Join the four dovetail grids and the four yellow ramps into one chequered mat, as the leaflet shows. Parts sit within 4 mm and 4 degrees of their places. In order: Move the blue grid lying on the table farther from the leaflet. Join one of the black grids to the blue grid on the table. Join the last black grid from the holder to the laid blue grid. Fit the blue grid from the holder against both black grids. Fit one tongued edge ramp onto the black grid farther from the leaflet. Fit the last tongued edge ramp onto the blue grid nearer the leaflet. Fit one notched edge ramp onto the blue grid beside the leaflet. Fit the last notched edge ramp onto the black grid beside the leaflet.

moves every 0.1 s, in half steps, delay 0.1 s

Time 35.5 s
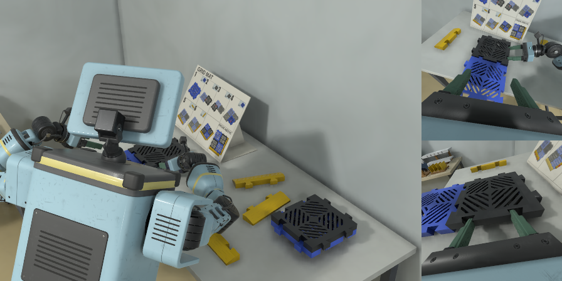C531 R450789692450547573582498558078e499767578 L382750672565557550561500421088e290750603

hold
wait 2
R500500500
R500502500
R500506500
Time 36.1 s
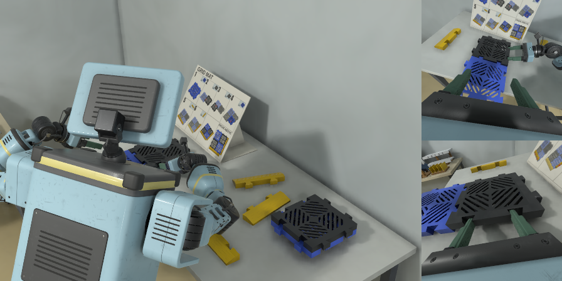C531 R450789692450546573582498558078e499767578 L382750672565557550561500421088e290750603

R500512500
R500516500
R500516500
R500510500
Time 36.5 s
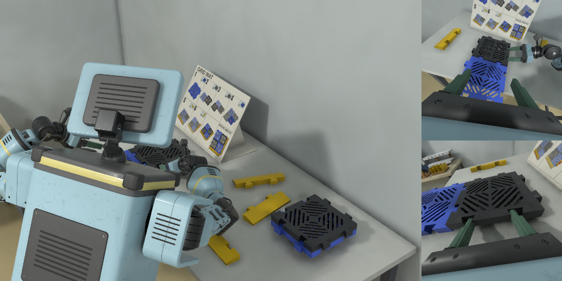C531 R450791692450545573582498557078e499768578 L382750672565557550561500421088e290750603

R500506500497500497500
hold
hold
R500502500500500500510
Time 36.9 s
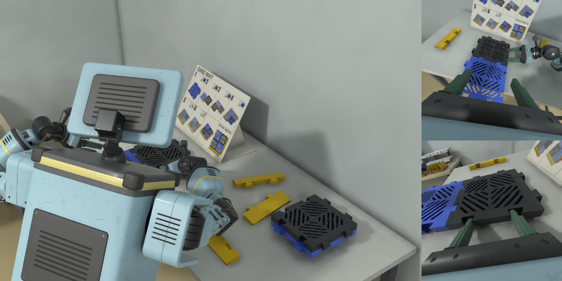C531 R450792692450547573582498557078e498768578 L382750672565557550561500421088e290750603

hold
R500500500
hold
hold
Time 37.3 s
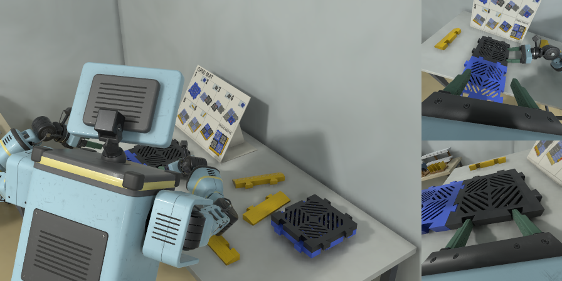C531 R450793692450546573582498557088e498768578 L382750672565557550561500421088e290750603

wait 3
R501498497
R506496493
R513490484
R518482475
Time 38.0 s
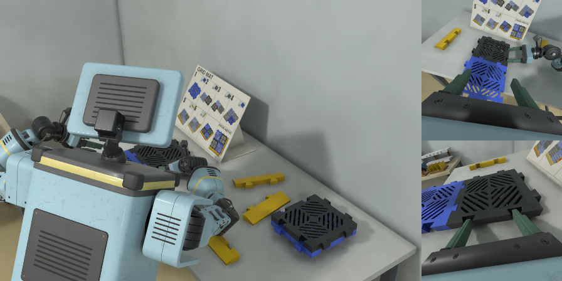C531 R451792691450547573582498557088e499768577 L382750672565557550561500421088e290750603

R518470471
R518456471e531504480
R513434479
R506418489
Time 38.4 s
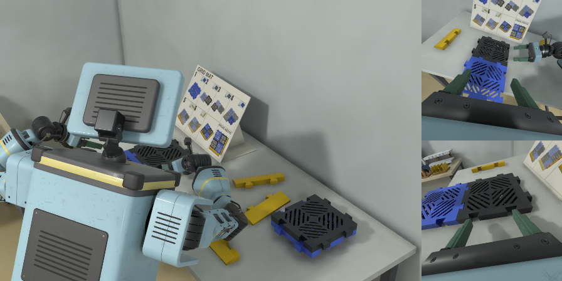C531 R455784685450547573582498557088e506769573 L382749672565557550561500421088e290750603

R503414497
R502426499500498500500
R500448500
R500472500
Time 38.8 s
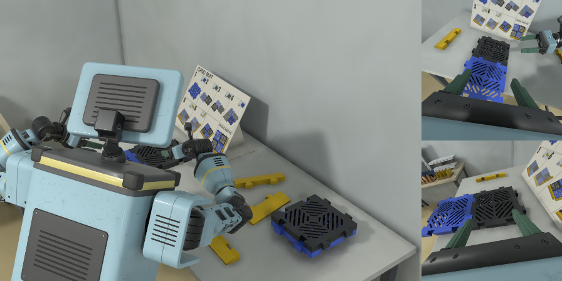C531 R456766685450546573582498557088e510763576 L382750672565557550561500421088e290750603

hold
hold
R498500501
hold
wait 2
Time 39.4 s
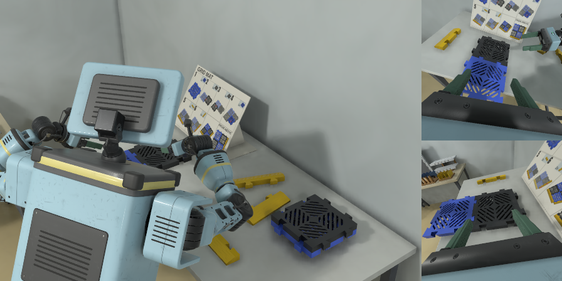C531 R455765685450546573582498558088e510762576 L382750672565557550561500421088e290750603

B499501498
B497505494
B494510488
B490515481
B486520474
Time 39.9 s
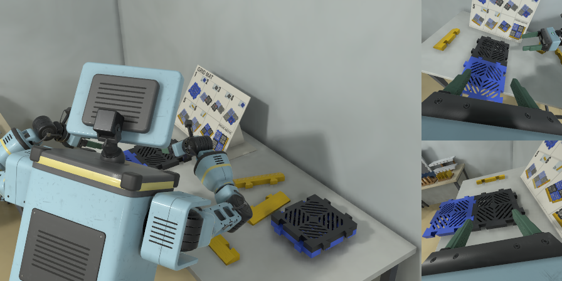C531 R456765684451546574583498556088e509762574 L383749672566558549560500420088e289750604

B483525469
B481529464
B480532460
B479534456
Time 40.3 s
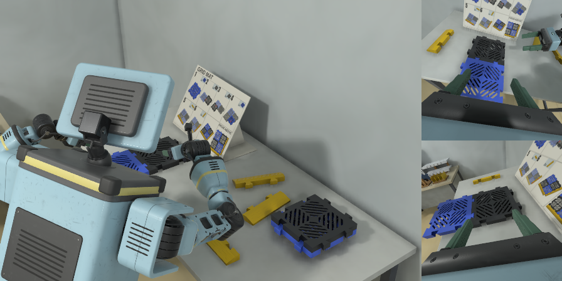C531 R458765677458546578587498548088e500762564 L384749672570558543552500415088e285750614

B477536454
B476538452
B476538451
B476538451
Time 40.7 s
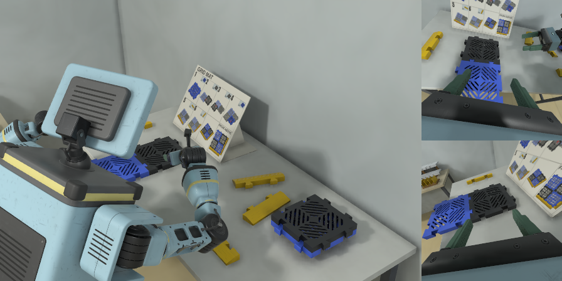C531 R460765668469546583593498536088e487762550 L386749673575558533540500408088e280750629

B476537454
B477535456
B479533459
B481530462
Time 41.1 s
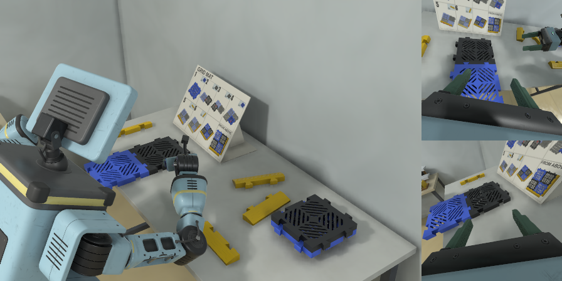C531 R461765658481546586597498523088e471762537 L388750674579557522527500404088e277750645

B484526467
B487521473
B489516479
B492511485
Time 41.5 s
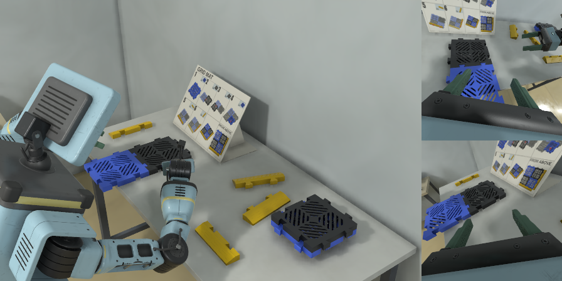C531 R461765652490546588599498513088e458762530 L390750674581557514517500401088e276750657

B496506491
hold
hold
hold
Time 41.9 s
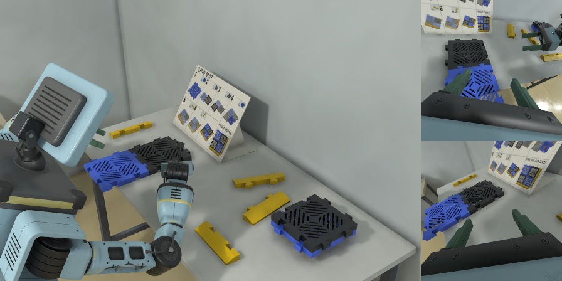C531 R461765649492546588600498509088e454762528 L391750674581557511514500401088e277750660

hold
hold
hold
hold
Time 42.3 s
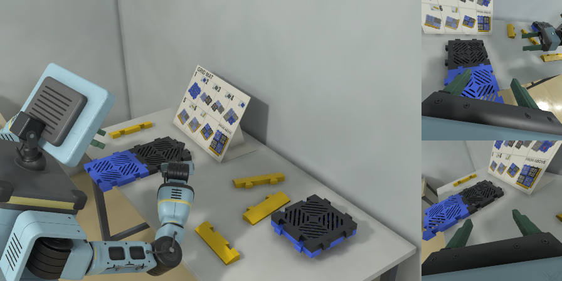C531 R461765649492546588600498510088e454762528 L391750674581557511514500401088e277750660

R506500498
R512500493497502499500
R530502483491508499500
R546502476487512501500
R567508463483518501500
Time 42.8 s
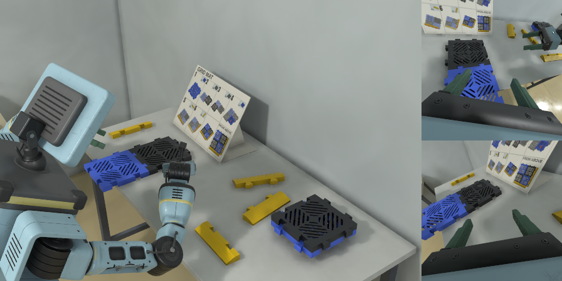C531 R464765648495549587600498507088e456761527 L391750674581557511514500401088e277750660

R583512450478522500500
R592516439475524502500
R594520434476526504500
R593520432478526505500
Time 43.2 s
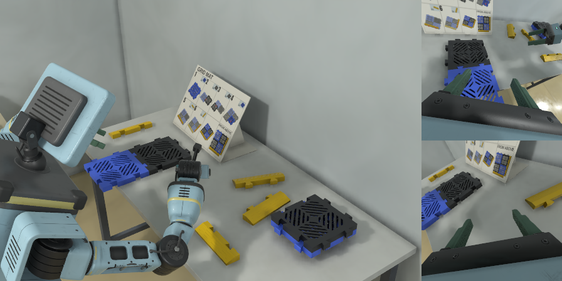C531 R481768637507562579600499492088e460756522 L391750674581557511514500401088e277750660

R590518429480528504500
R585516425482528503500
R582516422484530504500
R583514419489530505500
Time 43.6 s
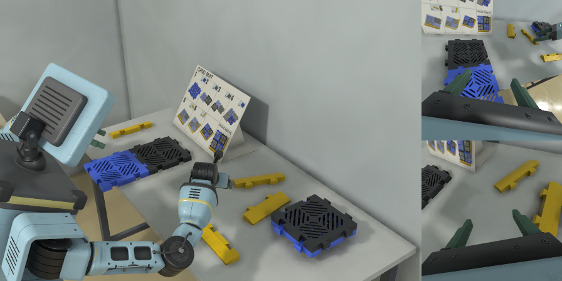C531 R500771622520573566596499472088e465752516 L391750674581557511514500401088e276750660

R581510420494530502500
R580508416498532501500
R575506416502532499500
R575504416507532495500
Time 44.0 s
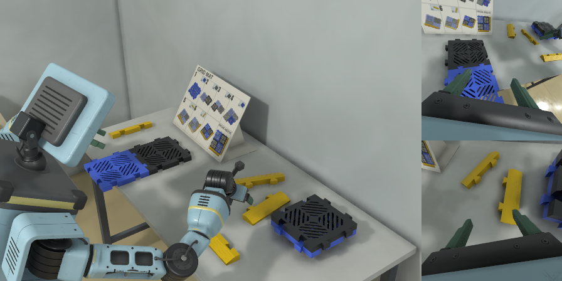C531 R518774605532576556587499451088e468751507 L391750674581557511514500401088e277750660

R574502414511532491500
R572500413513532490500
R572500413514532487500
R566500415515528485500
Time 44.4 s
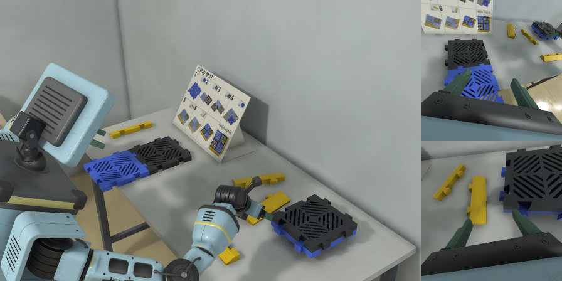C531 R534774586549571551573500431088e469754494 L391750674581557511514500401088e277750660

R559502419515526483500
R548504430511522485500
R536506446508516488500
R522504469506510493500
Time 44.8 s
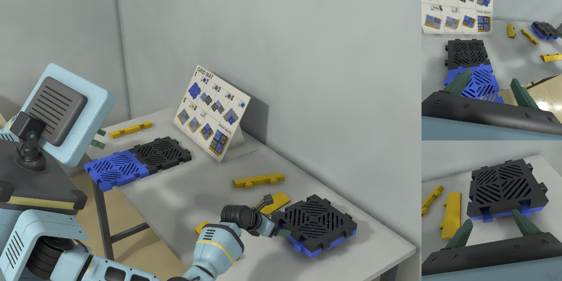C531 R547775569566559547558500419088e467758482 L391750674581557511514500401088e277750660

R511504485503506497500
R504502494
R501502497
hold
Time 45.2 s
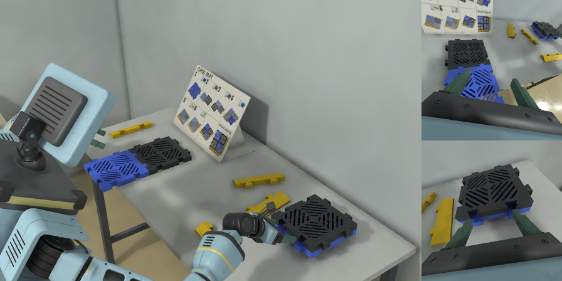C531 R550776564570555545554500416088e466759479 L391750674581557511514500401088e277750660

hold
hold
R503502503
R509506505
R514510507
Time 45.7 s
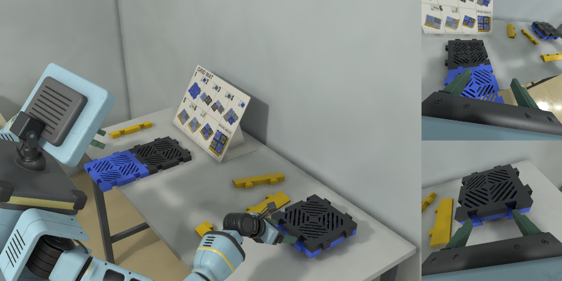C531 R551776565570555545554500416088e466759480 L391750674581557511514500401088e277750660

R517514510
R520514511
R518514512
R515512511
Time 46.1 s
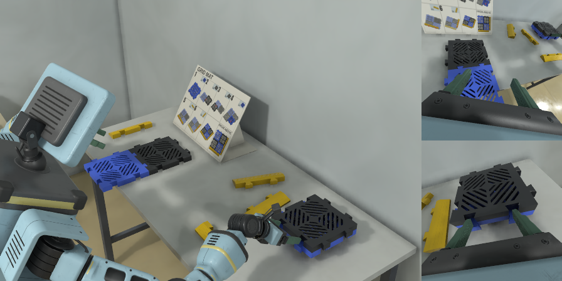C531 R555779567570555545554500416088e466759484 L391750674581557511514500401088e277750660

R515512509
R511508506
R506504504
hold
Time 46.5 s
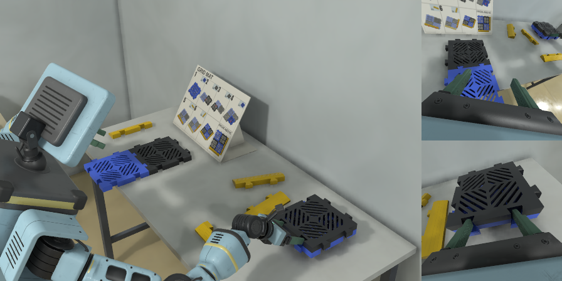C531 R557781569570555545554500416088e466759488 L391750674581557511514500401088e277750660

hold
R500502500
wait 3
R500502500500500500472
hold
hold
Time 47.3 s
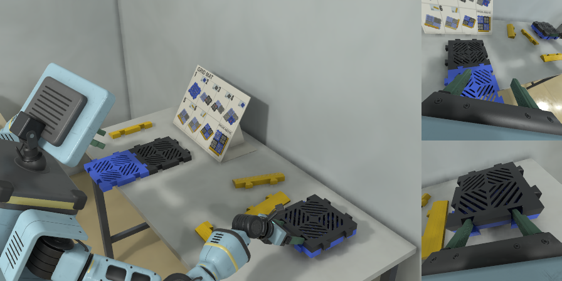C531 R557781569570555545554500416085e466759488 L391750674581557511514500401088e277750660

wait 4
R500498500
R500496500
R500486500
R500478500
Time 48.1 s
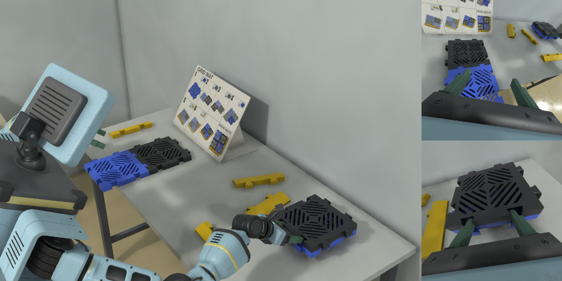C531 R557781569570555545554500416078e466759488 L391750674581557511514500401088e277750660

R500472500
R500474500
R502478499
R502486499
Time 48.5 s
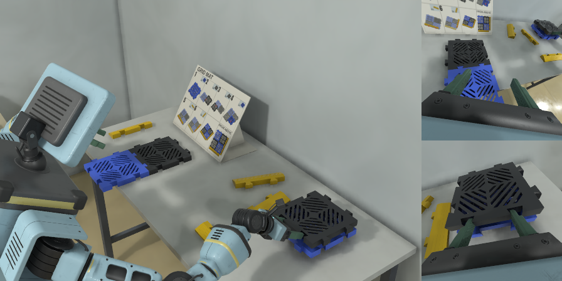C531 R557776569570556545554500416078e467757488 L391750674581557511514500401088e277750660

hold
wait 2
R498498501
R494498502501498497500
R490494507501496497500
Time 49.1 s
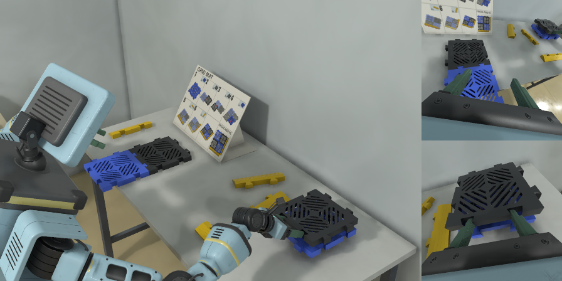C531 R557775569570556545554500416078e468756488 L391750674581557511514500401088e277750660

R484490509502494499500
R471486514502490499500
R460484519501486497500
R446480527501480497500
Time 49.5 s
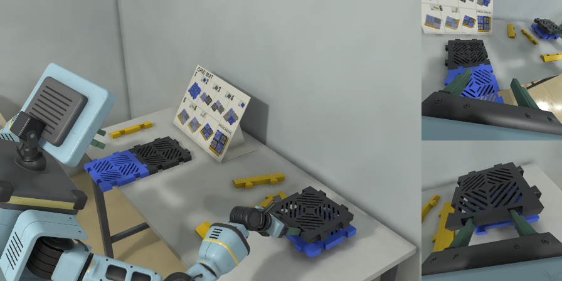C531 R554773570568555548558500418078e467757486 L391750674581557511514500401088e277750660

R436480534499476498500
R425482538500472500500
R419484541502470499500
R417486540501468497500
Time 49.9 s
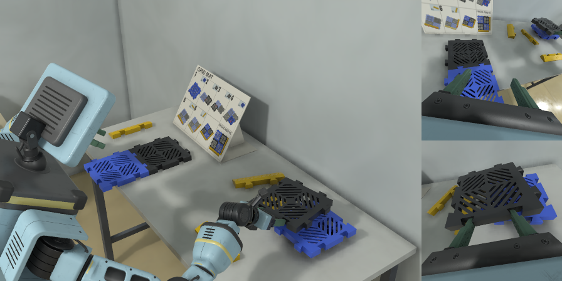C531 R540769577558555559571500430078e467757482 L391750674581557511514500401088e277750660

R414488543501468497500
R412490544502468499500
R411494542502468499500
R411496540502468499500
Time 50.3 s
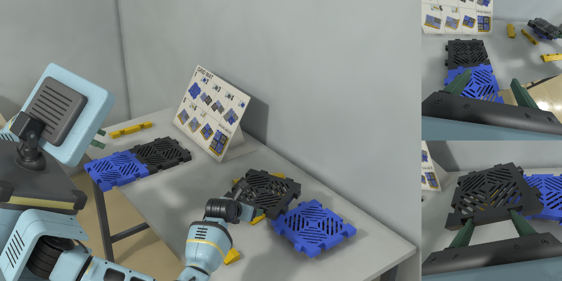C531 R522767586543555572586500449078e466758480 L391750674581557511514500401088e277750660

R411498542502468499500
R411500542502468499500
R411504542502468499500
R412506539502468499500
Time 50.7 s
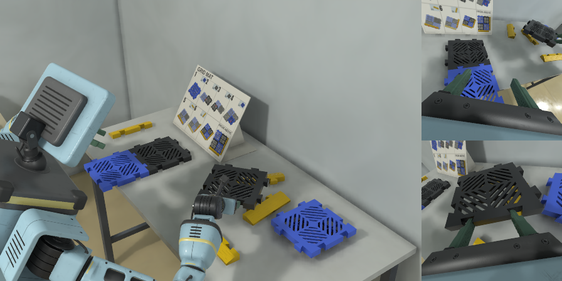C531 R502767595524555580596500471078e466759481 L391750674581557511514500401088e277750660

R412506539502468499500
R412508539502468499500
R411512540502468499500
R412514537500468500500
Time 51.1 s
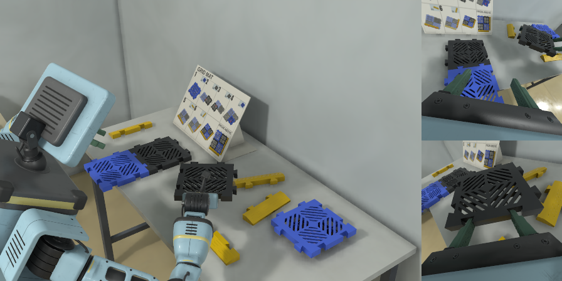C531 R481769604502555584600499498078e465762487 L391750674581557511514500401088e277750660

R413516537500468500500e498506531
R413518537502468499500
R415520536502470499500
R417524535503470501500
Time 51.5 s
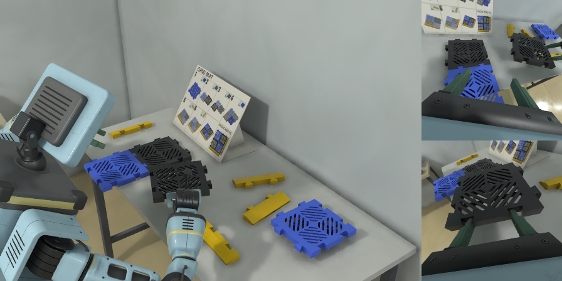C531 R464772611484555582598499520078e464763493 L391750674581557511514500401088e277750660

R418526532503470501500
R426528529502474499500
R433526526500476500500
R443524524501480502500
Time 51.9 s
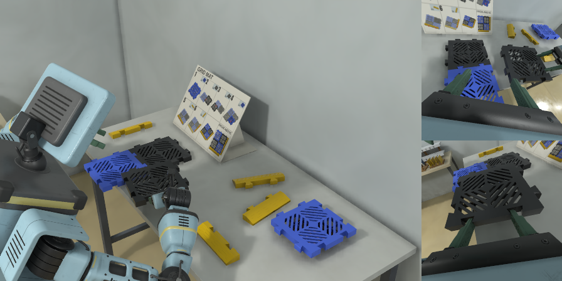C531 R447778618467555577592499540078e461766501 L391750674581557511514500401088e277750660

R456520519503484501500
R471516512502488499500
R479510507500492500500
R486506504501496502500
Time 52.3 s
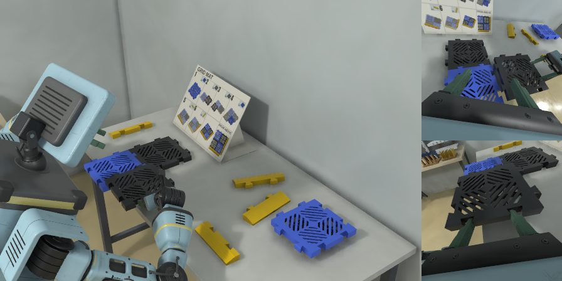C531 R436783622457555572585499552078e459769507 L391750674581557511514500401088e277750660

R494504502
hold
hold
R500498500
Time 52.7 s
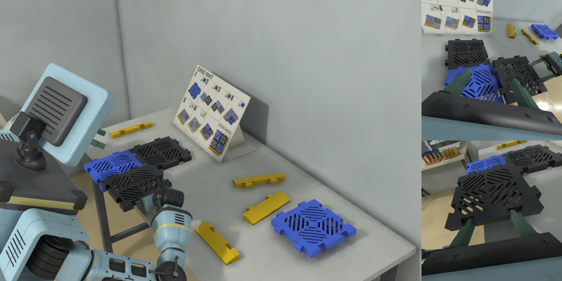C531 R435784623455555571584499554078e458769508 L391750674581557511514500401088e277750660

hold
R500498500503500501500
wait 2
R500500500501500502500
R500502500
R500508500502500504500
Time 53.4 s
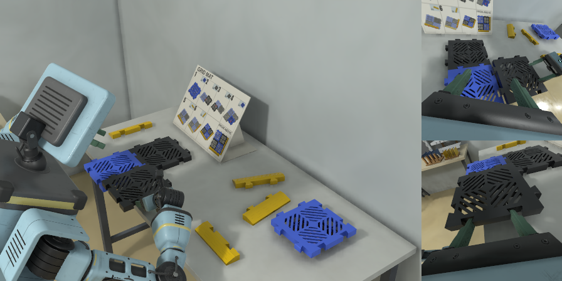C531 R435784623455554571584500554078e458769508 L391750674581557511514500401088e277750660

R500512500
R501512502501500502500
R501512502501500502500
R500514500
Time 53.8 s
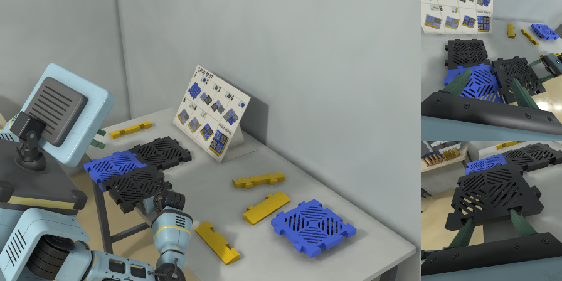C531 R435786623454554571584501554078e457770508 L391750674581557511514500401088e277750660

R500512500
R500508500
hold
R500502500
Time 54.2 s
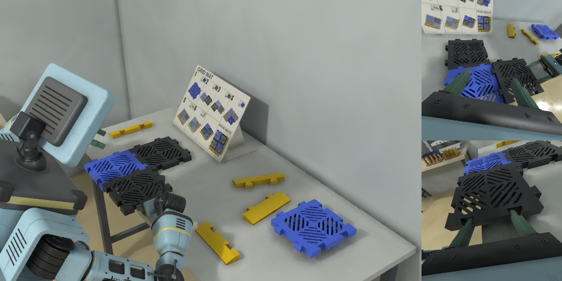C531 R435789623454553571584501554078e456772508 L391750674581557511514500401088e277750660

hold
hold
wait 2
R500500500
R500504500
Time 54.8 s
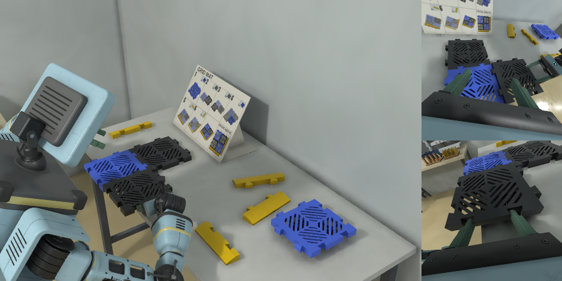C531 R435789623454554571584501554078e456772508 L391750674581557511514500401088e277750660

R498512501500500500500
R499516503
R499512503
R501508502
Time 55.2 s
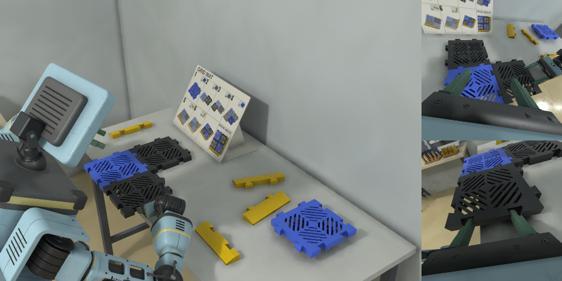C531 R435792623454554571584501554078e456772508 L391750674581557511514500401088e277750660

R500502500
hold
hold
hold
R500500500500500500510
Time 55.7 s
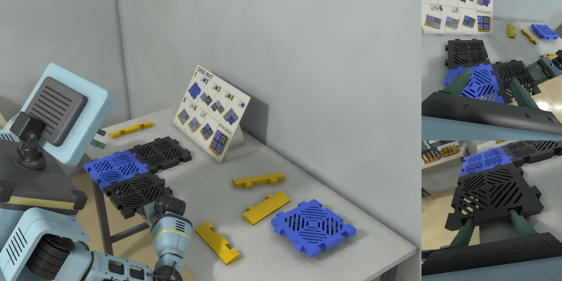C531 R435793623454554571584501554078e455773508 L391750674581557511514500401088e277750660

hold
hold
hold
R500500500
hold
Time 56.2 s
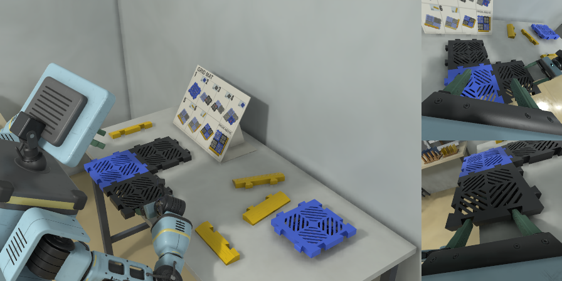C531 R435793624454554571584501554088e455773508 L391750674581557511514500401088e277750660

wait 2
R501498497
R504496494
R510490487
R513482479
R517472473
